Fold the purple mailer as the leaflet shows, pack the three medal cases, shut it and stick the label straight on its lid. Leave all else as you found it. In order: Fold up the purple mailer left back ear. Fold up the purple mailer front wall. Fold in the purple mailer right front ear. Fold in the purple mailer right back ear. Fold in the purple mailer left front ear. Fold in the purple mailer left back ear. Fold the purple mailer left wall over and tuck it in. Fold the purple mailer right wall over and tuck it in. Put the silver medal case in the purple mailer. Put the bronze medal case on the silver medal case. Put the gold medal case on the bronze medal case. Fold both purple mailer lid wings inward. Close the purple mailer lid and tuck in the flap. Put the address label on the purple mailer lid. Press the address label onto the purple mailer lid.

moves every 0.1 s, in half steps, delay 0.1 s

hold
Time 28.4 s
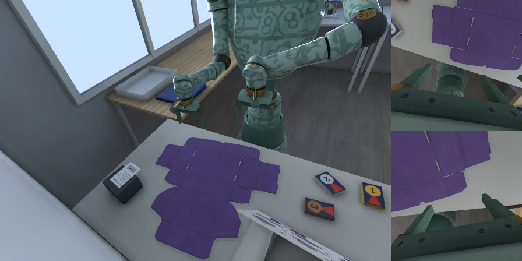C541 R469655437499600500410499544110e516604492 L538632401500600501410500544110e606554391

Re491502507
R500498500e477504518
Re470504522
R500500502 L500498502
hold
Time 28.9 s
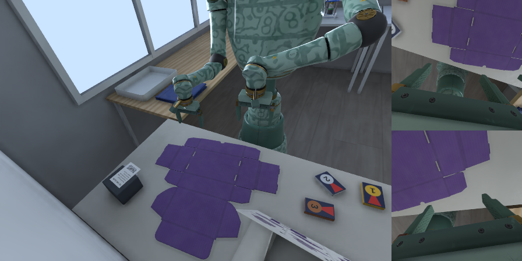C541 R468655437499600501410499544110e512605495 L538633401500600501410500544110e606555391

hold
hold
B499497501
B498489503
B497480505
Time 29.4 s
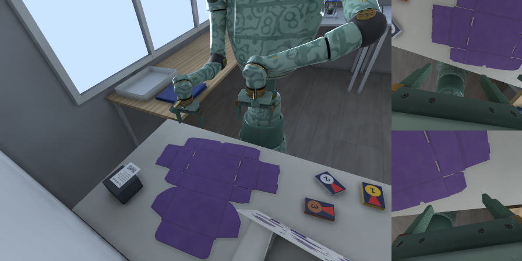C541 R468655438499600501410499544110e512605496 L537632402500600501410499544110e606554392

B496471507
B495464508
B494460509
B493457510
B493457511
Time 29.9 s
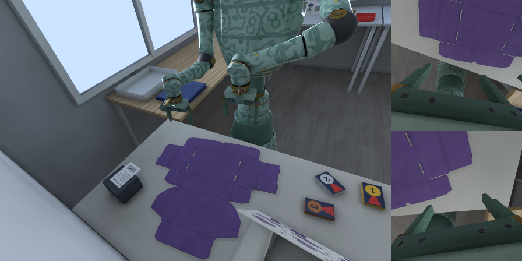C541 R454655445499600501409499541110e498605503 L524632411500600501409500541110e594554402

B494459510
B494464509
B495471507
B497479505
B498488503
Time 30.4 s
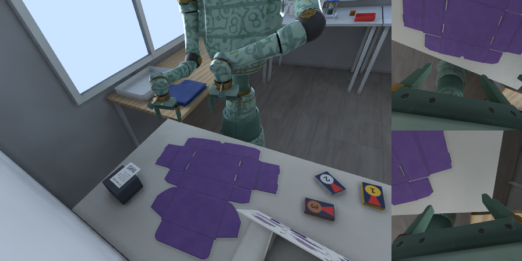C541 R439655452499600500408499538110e480605513 L511632421500600501408500538110e581554415

hold
hold
hold
hold
hold
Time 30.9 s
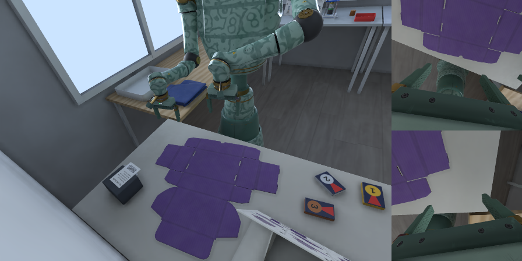C541 R439655453499600501407499538110e478605514 L510632422500600501408500538110e579554417

L518476467500500500493
L539454431500500500486
L546446417
L544448419500500498493
L540448421498500498500
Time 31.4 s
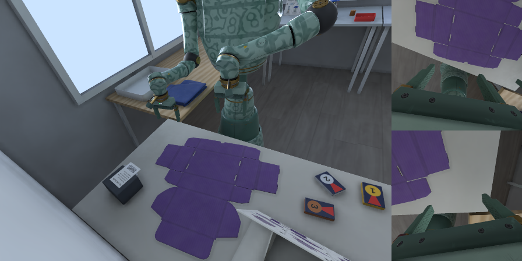C541 R439655453499600500407499538110e478605514 L517623407500600501408500538089e586549414

L542448421498500498492
L543448423
L544448419498500498493
L542450421
L541448423500500498493
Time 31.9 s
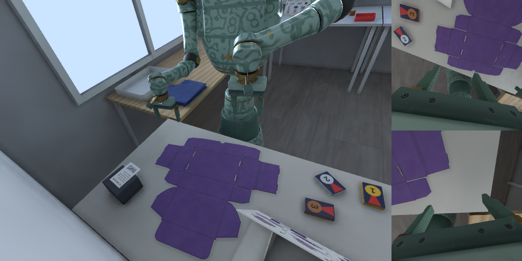C541 R439655453499600500407499538110e478605514 L529609385501600500408501538074e594541412

L542446421
L542448421498500500493
L541450423
L539452429498498498500
L523470457
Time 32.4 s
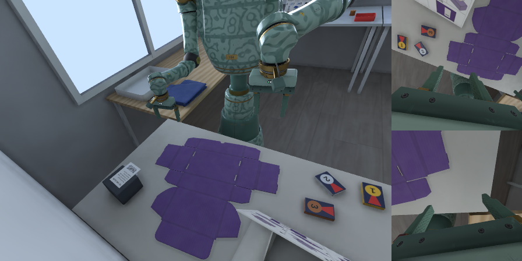C541 R439655453499600500407499538110e478605514 L540595363502600500408502538060e594535411

L507490486
hold
hold
hold
hold
hold
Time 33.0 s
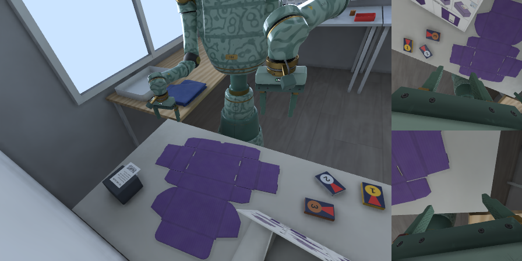C541 R439655453499600500407499538110e478605514 L542592359502600499407503538060e592533411

R498502506502498504500
R491504513501496510500
R485506521503496516500
R480508529504492522500e504508530
R478508535506488528500e503508542
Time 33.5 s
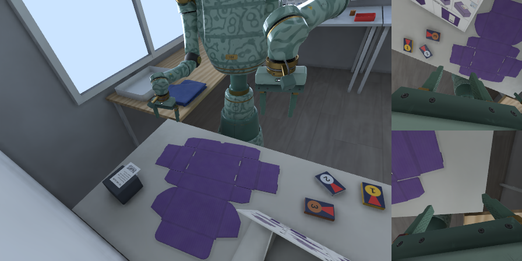C541 R436656456490599502407490535110e479606516 L542592359503600499407503538060e592533411

R475506540506486534500e509508549
R475500540505482538500e512508555
R477492537505474544500e514508563
R482480527503466548500e515504571
R496466506497458550500e515500573
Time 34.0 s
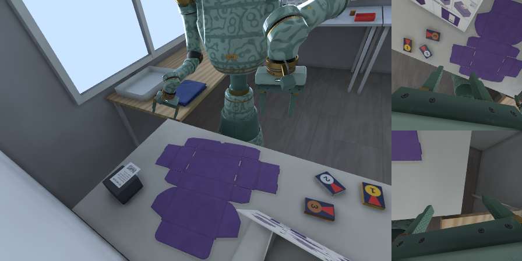C541 R430656466454589502412454515110e481608531 L542593359503600499407503538060e591533411

R512448471490448551500
R531430426486436551500
R549408377481428549500e491498507
R570382330474420550500e484502473
R594352298470414556500e470504438
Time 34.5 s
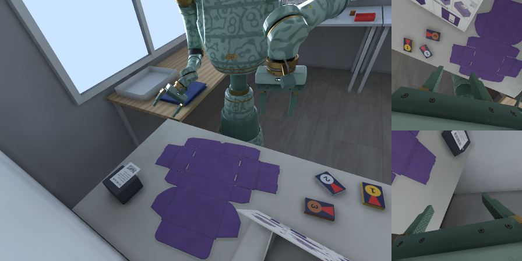C541 R438637446430556456446418481110e483608543 L542592359503600499407503538060e591533411

R617322290466412564500e458498411
R638304305463414570500e451488396
R657296338461418577500e447478390
R679298376458422583500e445468390
R696312415456424591500e445456390
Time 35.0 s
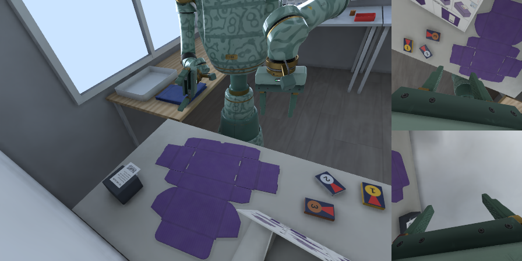C541 R475587395472497404524403496110e473606519 L542593359503600499407503538060e591533411

R706332452451428597500e445442392
R701366490449434599500e447432398
R695400519445436602500e451420402
R676442542445440602500e454412411
R651480554445444604500e458402417
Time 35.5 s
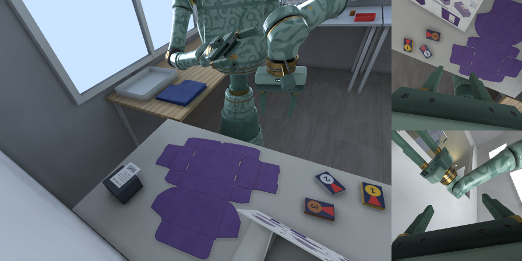C541 R529551389554466423572470563110e460590490 L542592359503600499407503538060e592533411

R614516556445448602500e461396425
R576542555445448600500e466390436
R537560547449450599500e472388446
R500570536453452595500e477384454
R468572524462454592500e485382463
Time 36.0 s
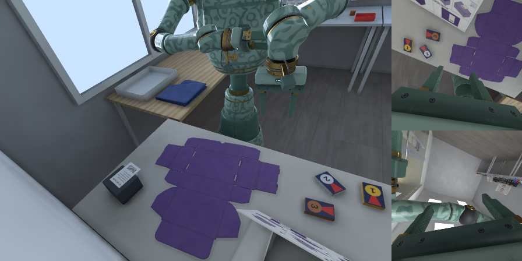C541 R552561403593516468517558579110e450562472 L542593359503600499407503538060e592533411

R441560516470458586500e494384470
R423546511476460581500e499392480
R412530504483464575500e507396484
R408512502491470570500e515400489
R406496502496474564500e519410493 Le500500500
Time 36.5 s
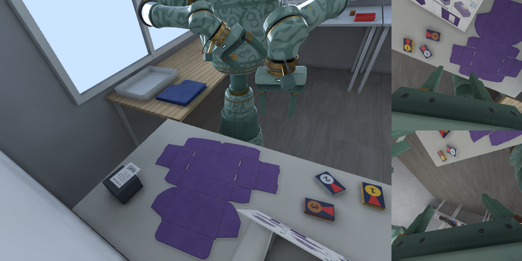C541 R533576406565575490442558557110e448534465 L542593359503600499407503538060e591533411

R412484500496478556500e520420497
R414476498499482550500e520428501
R420468499501486546500
R428462499501488540500
R438462500500490534500
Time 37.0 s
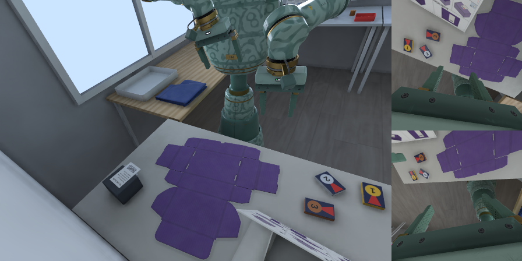C541 R509571407523597499413522543110e452514465 L542592359502600499407503538060e592533411

R448462498500492528500
R458468499500496524500
R470474500501496518500
R480480501501498512500
R490488501500500506500
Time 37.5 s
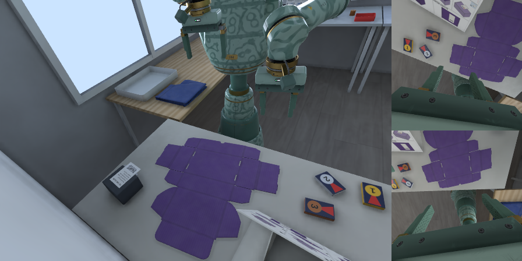C541 R497563407501600500408501538110e455505466 L542592359503600499407503538060e591533411

hold
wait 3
R500498502
hold
R500498502
hold
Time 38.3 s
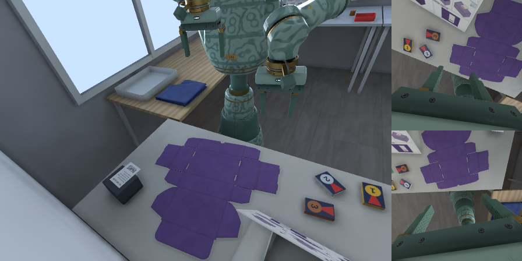C541 R496562407500600500408500538110e456503467 L542592359502600499407503538060e592533411

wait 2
R500504500 L500504500
R500512500e500512498 L500512500e500518498
R500522502e498524498 L500522502e502532498
R500530502e496534498 L502530500e504540496
R500536500e496540496 L500534498e504544496
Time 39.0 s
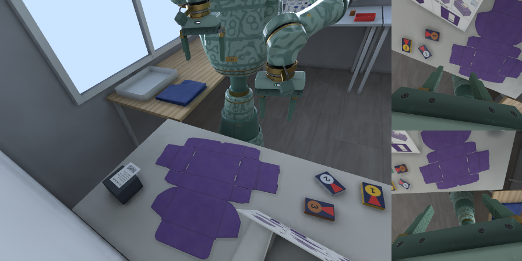C541 R496566407500600500408500538110e455506466 L542596359503600499408503538060e592537411

R502542500e496546496 L500542500e502550494
R500548502e494548494 L500550502e504552494
R500554502e492550493 L500554502e504554494
R500546500e494546494 L500546500e504550494
R500542500e494544494 L502544500e504548494
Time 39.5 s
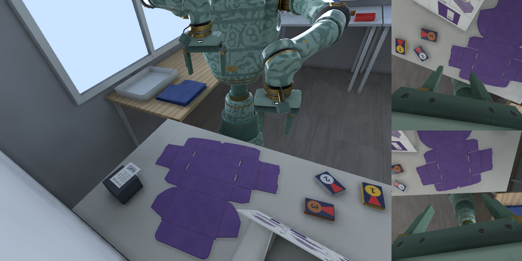C541 R496579407500600500408500538110e454519465 L542610359503600499407503538060e593551409

R500538502e494538494 L500538502e504542494
R500536502e496534496 L500534502e502538494
R500530502e496532496 L500530502e502534494
R500528502e496530496 L500530502e502532494
R500528500e496530496 L502528500e505532492
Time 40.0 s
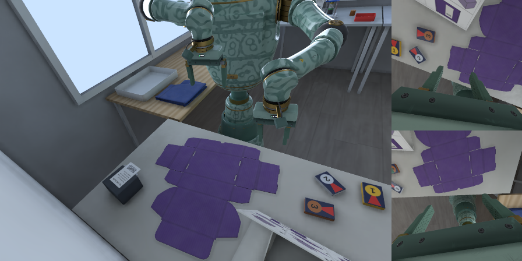C541 R496589407500600500408500538110e452529464 L542620359503600499407503538060e594563408

R500532500502500500500e496534494 L502532500e505536492
R500532502e496532494 L500532500e503534492
R500530502e494530496 L500530502502500500500e503532492
R500532502e492532495 L500532502e505536492
R502536500e492534493 L500536502e505540492
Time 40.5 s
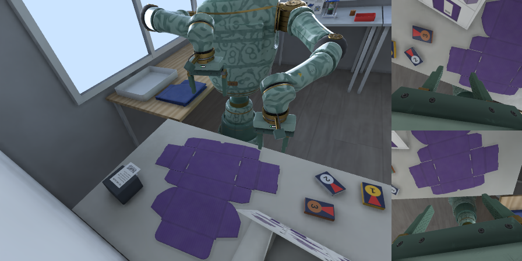C541 R496598407500600501408499538110e451538462 L542629359503600500407503538060e596572406

R500534500e494532494 L500534500e507536492
R500536500e492534493 L500536500e507538490
R500542502e490540493 L500540502e507544490
R500540502e490538493 L500540502e507542490
R500534500e492534493 L500536500e507538490
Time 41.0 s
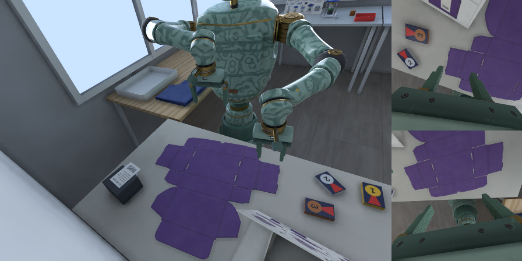C541 R496609407500600501408499538110e449548460 L542640359502600500407502538060e597583404

R500536502e492536493 L500536502e507538490
R500536502e490534493 L500534502e507538490
R500536500e492534493 L500534500e507538490
R500534500e493534491 L500536500e507538488
R502538502e491538491 L502542502e507542488
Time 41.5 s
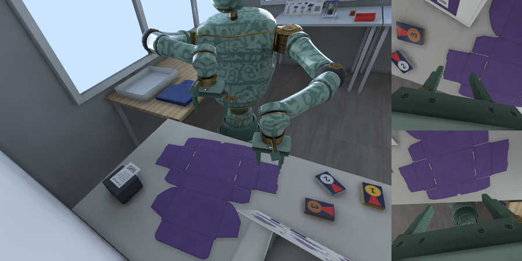C541 R496620407500600501408499538110e446558458 L542650359502600500407502538060e599594401

R502538502e491534491 L500538502e507540488
R500538502e491532491 L500536500e507538488
R500538502e491534491 L502536502e507538488
R500534502e491530491 L500532502e507534488
R500528502e492528493 L500528502e507532488
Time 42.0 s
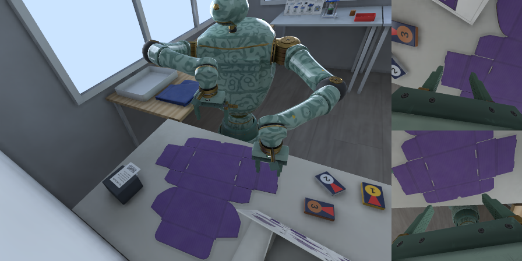C541 R496630407500600501408499538110e444568456 L542661359502600500407502538060e602605398

R500522502e492526493 L500522502e509530489
R502514502e494516496 L500514502e507520490
R502508502498500500500e498504500 L502506500498500500500
R500500504 L502500502
R500498504
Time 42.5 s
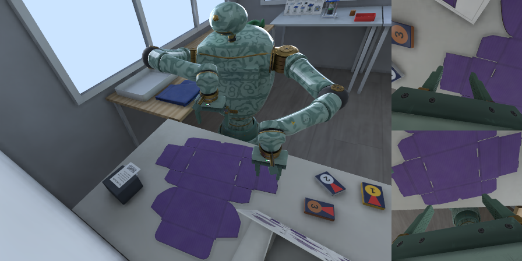C541 R496635407500600500408500538110e443573454 L542665359502600499407503538060e604611395

hold
hold
hold
Le498488498
Le500470498
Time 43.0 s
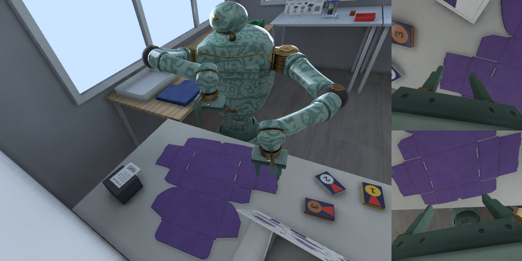C541 R496635407500600500408500538110e442572455 L542665359502600499407503538060e604611396

Le498458498
Le496456498
Le496454500
L500498500e490456499
Le490458501
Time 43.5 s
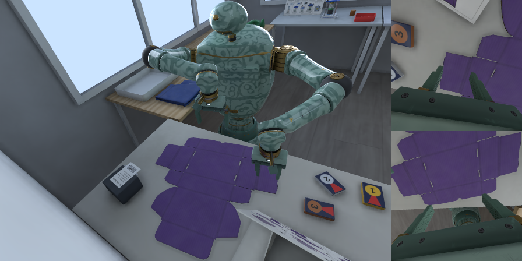C541 R496635407500600500408500538110e442572455 L542666359503600499407503538060e603601395

Le492470501
hold
hold
hold
R497526492488500505500 L485520463500502500500
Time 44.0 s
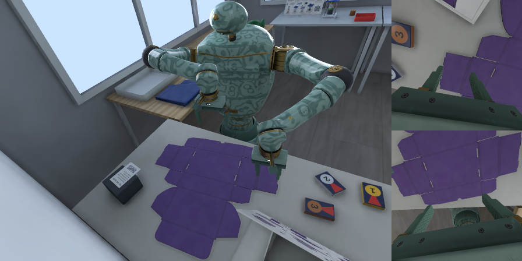C541 R496635407500600500408500538110e442572455 L542665359503600499407503538060e602594396

R493554483475500510500 L471542426
R492564477469500512500 L469562430500502500500
R491560479469500512500 L477570452
R495558482469500512500 L488550477
R493560481469500512500 L496530494
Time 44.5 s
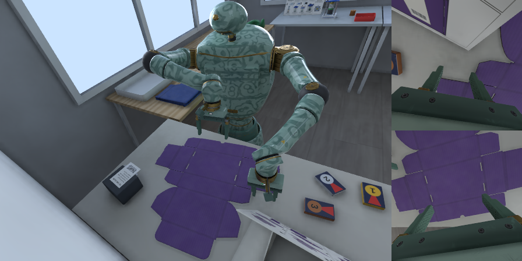C541 R494650402489597477408499538110e442576453 L536679345503600500408502539060e586605394

R493558481469500512500 L500520500
R493560481467500512500 L498516500
R493560481467500512500 L498510502
R493558481469500512500e519546479 L500502502
R495566486475500510500
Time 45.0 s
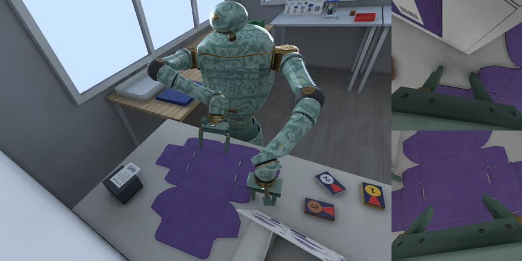C541 R492666397479584450408499539110e445584449 L535683344502600499408502539060e584609394

R497570490481500507500
R498552496490500503500
R500530500
R500520500
R500518500
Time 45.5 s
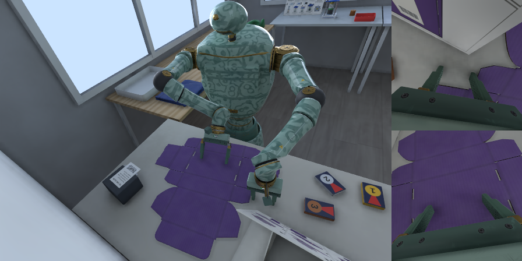C541 R491680395475577441408499539110e449596445 L535683344502600499408502539060e584609394

R500510502
hold
hold
R500512502 L494504500
R500514502 L490504501
R500516502 L484504503
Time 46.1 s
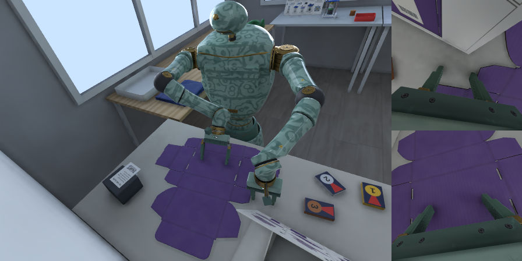C541 R491681394475576440408500539110e449598445 L535683344502600499408503539059e583609394

L482502505
L486490505
L488476503
L481462507
L475456508e494468500
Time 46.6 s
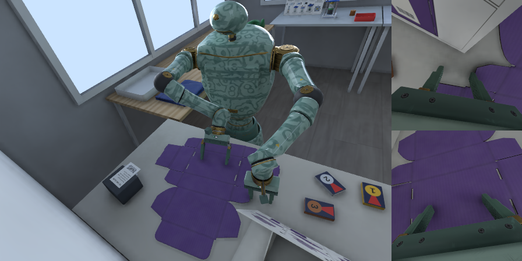C541 R491681395475576440408500539110e449598445 L533681345503600499408504539059e582608394

L469458512502500502500
R500516500 L465464514
L473480510
L486498505502500504500
L504506498507500517500
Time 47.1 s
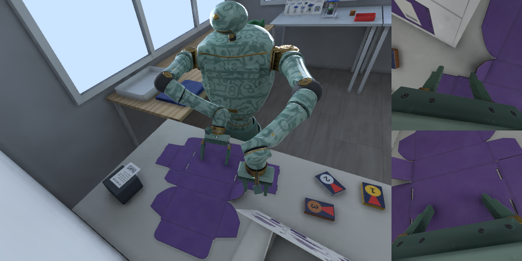C541 R491681395474576440408500539109e449598445 L528671347503600499408504539059e580602394

L517506493512502527500
L517502493509502519500
hold
L500500498
L500502498500498500500
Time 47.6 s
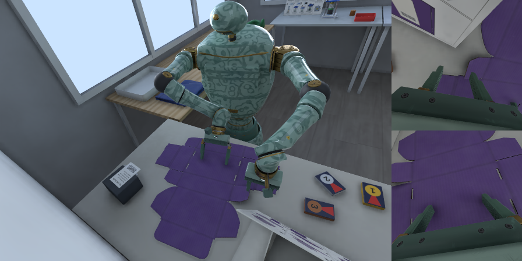C541 R491681395474576440408500539109e449598445 L530671346490599505409489539060e586604394

hold
L502502498500500500500
hold
L498502500500500502500
L486508503503500508500
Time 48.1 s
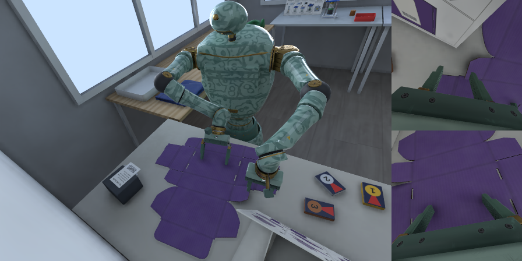C541 R491681395474576440408500539109e449598445 L530671346490599504408489539060e587604394

L474514506507502515503
L467516508509502519500
L469518508509500521504
L465524510510500527500
L461526509512500531496
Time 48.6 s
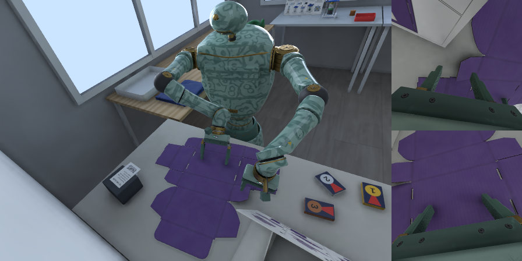C541 R491681395474576440408500539110e449598445 L524675348476597511411474538064e586609394

L464516506514496535500
L468504500514492535485
L478494495512492533500
L482488493512492533481
L485492491510490533500e509536509
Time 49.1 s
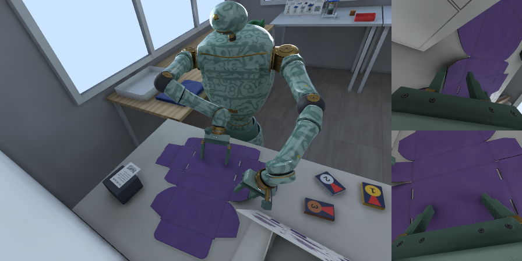C541 R491681395474576440408500539110e449598445 L515677349447583520423444529045e587618395

L486498493508490529490e511540511
L488506497498492522500e524532508
L484512501489494513492e532524508
L486514501483494511500
L488512501483496511500
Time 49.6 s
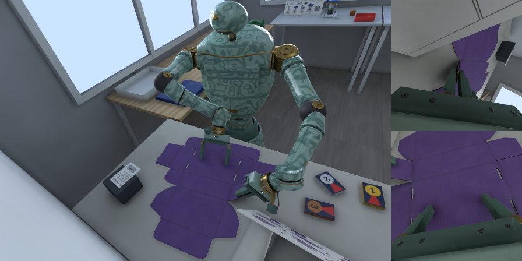C541 R491681395474576440408500539110e449598445 L511677348428568517436427523007e592627397

L496500504481504513500
L502488506479516517500
L505484508477522518500
L505484508477522516500
L505484510477524514497
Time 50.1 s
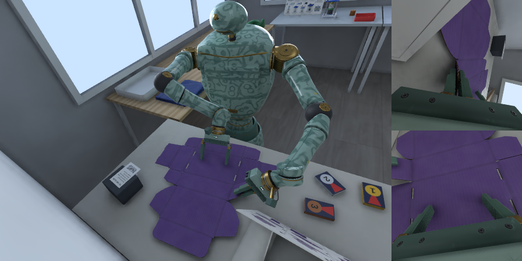C541 R491681395474576440408500539110e449598445 L511676350420559511450425542008e599632400

L505482512475524514500
L503484514475524512500
L505484514475526512503
L505486514475528514500
L505488514477530514500
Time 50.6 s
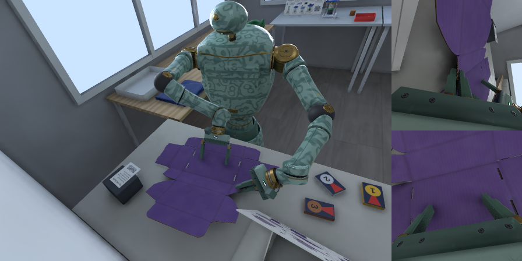C541 R491681395474576440408500540110e449598445 L513673353416553514470433568007e603635402

L505492512477530514500
L503492512477528514500
L503492514477526516497
L501492514477528516505
L501494516475530514508
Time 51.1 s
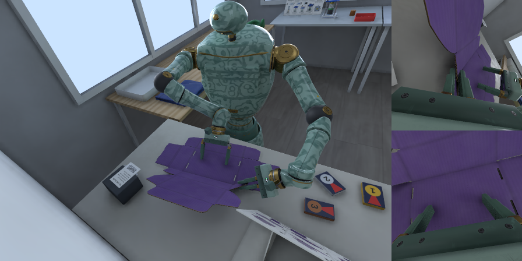C541 R491681394474576440408500540110e449598445 L515671355414546522495450586008e602637403

L499494514475528510500
L499494514475528510500
L499494516473530510500
L497496516473528508500
L497496516474528506500
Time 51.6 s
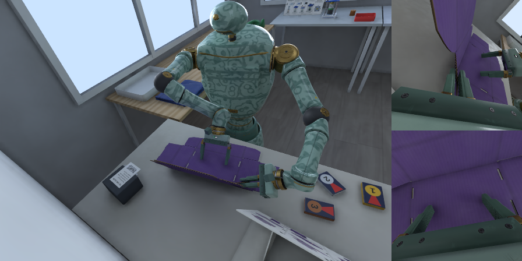C541 R491681394474576440408500540110e449598445 L517670358416545532521474594009e599638403

L497496516474528506500
L495496518472526506500
L495496518470522506500
L497496520468520506500
L499498520467516508500
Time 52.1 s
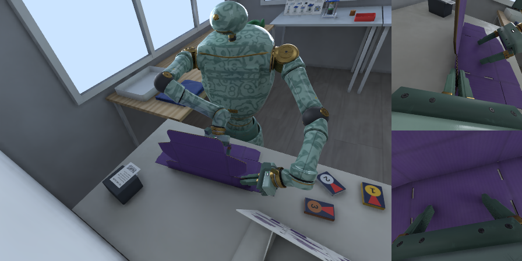C541 R491681394473576440409500540109e449598445 L518670360421550535541502591008e599638403

L499500520467510508500
L501504520465508508500
L501506520465506508500
L503508520465504508500
L503508520465504508500
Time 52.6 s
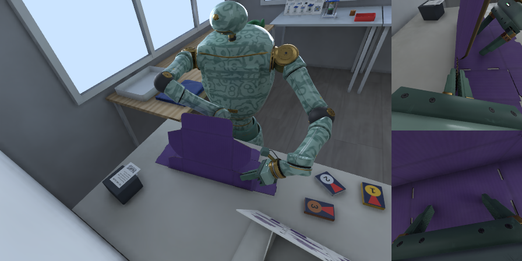C541 R491681394474576440408500540109e449598445 L519670364420555523547534581007e608643407

L503510518465504510500
L503512518465502510500
L503514518465502508500
L503512516467502508500
L501510512482502505500
